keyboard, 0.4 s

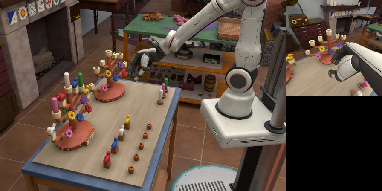R -30 686 1323, -45 85 -26, -42 6 91, 33, tips 21 40 177, 34 94 178, 9 94 178, -14 57 94, -30 56 84. Base. Camera 879, 1 52 85, 100 -3 0

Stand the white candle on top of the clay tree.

> d37 r2 w6 i10 q19 l4
